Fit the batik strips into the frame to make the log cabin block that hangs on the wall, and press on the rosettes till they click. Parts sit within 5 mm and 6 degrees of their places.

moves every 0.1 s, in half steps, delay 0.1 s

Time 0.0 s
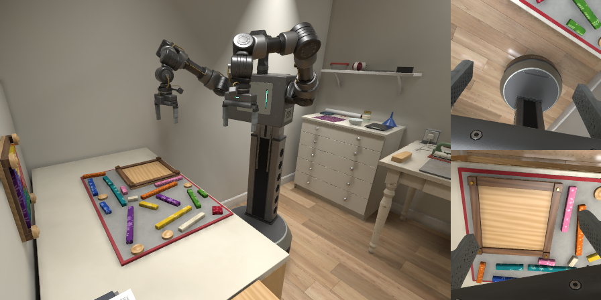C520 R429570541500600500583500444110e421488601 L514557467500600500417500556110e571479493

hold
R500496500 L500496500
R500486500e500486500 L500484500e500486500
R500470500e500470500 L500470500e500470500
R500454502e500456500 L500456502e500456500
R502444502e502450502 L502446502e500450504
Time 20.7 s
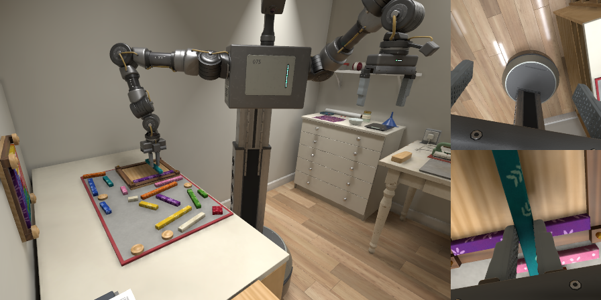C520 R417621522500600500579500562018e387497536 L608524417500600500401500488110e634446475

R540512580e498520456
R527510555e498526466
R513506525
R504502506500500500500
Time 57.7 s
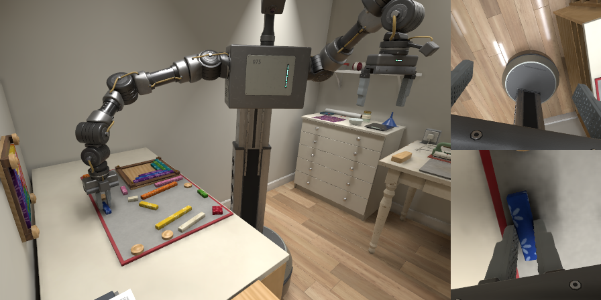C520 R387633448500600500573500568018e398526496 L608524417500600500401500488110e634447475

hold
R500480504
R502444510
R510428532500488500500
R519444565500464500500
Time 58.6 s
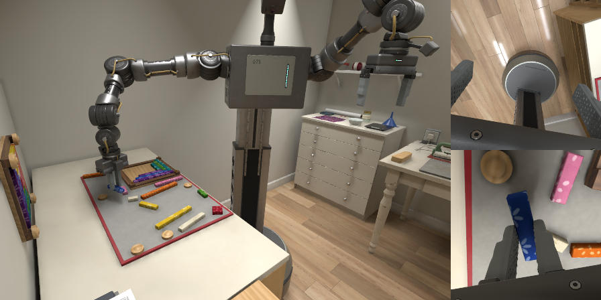C520 R392621468500600500544500590018e390511511 L608524417500600500401500488110e634447475

R533500611500440500500
R531498613500440500500
R531500613502438500500
R531500613502438500500e498462540
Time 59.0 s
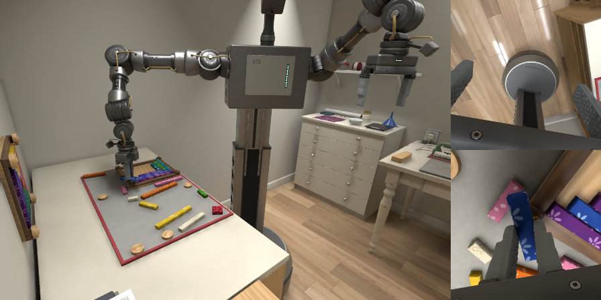C520 R398621487500600500509500600018e388500522 L608524417500600500401500488110e634447475

R533502613500438500500e500466536
R531504611500440498500e501470524
R529508605500440500500
R524510589500438500500
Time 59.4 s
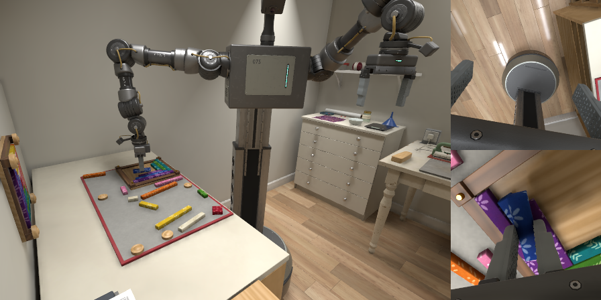C520 R403622509500600500467500594018e388494528 L608524417500600500401500488110e634447475

R517510561500450500500
R509506530
R502502508500492500500
hold
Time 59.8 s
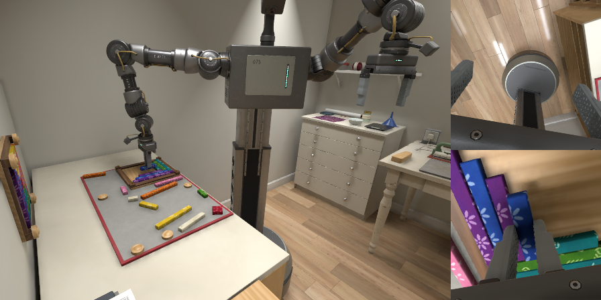C520 R407623523500600500438500579018e388493528 L608524417500600500401500488110e634447475

hold
R500510498
R500520498
R500528500
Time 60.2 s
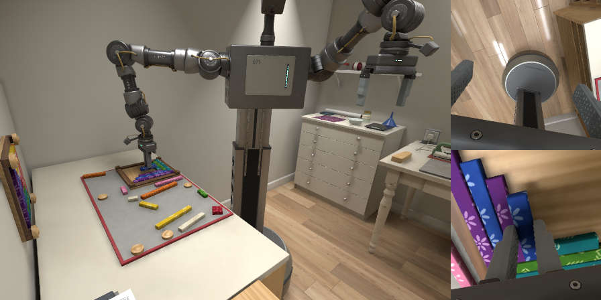C520 R407624523500600500438500578018e388494528 L608524417500600500401500488110e634447475

R502526500
R504520500
R506510500
R506504500
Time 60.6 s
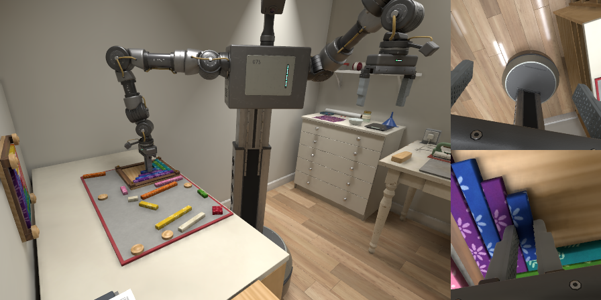C520 R407629522500600500438500579018e388499525 L608524417500600500401500488110e634447475

hold
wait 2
R500500500500500500511
hold
hold
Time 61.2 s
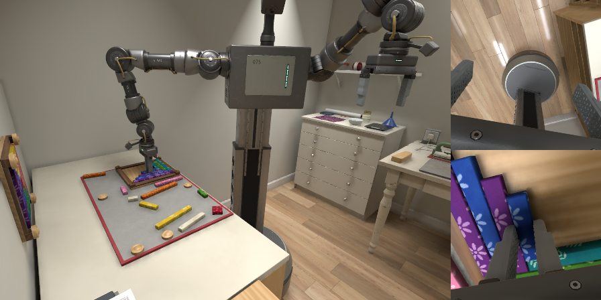C520 R408630522500600500438500579018e388499525 L608524417500600500401500488110e634447475

hold
R502494500
R510472494500494500500
R523450485500486500500
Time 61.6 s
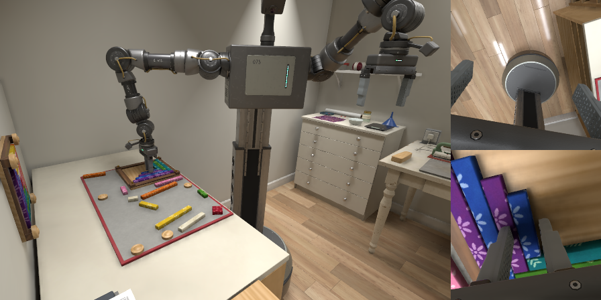C520 R408629522500600500438500579029e388499525 L608524417500600500401500488110e634447475

R548454466500468500500
R576472448500450498500
R595490435500440498500
R599496431500438500500
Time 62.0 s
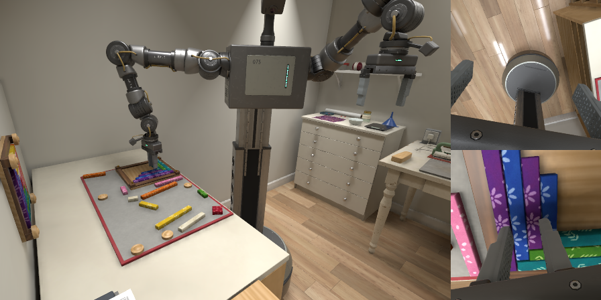C520 R417622517500600500424500565029e388495526 L608524417500600500401500488110e634447475

R601502431500440500500
R601502431502440500500
R605500433502440500500
R603500433500438500500e541604398
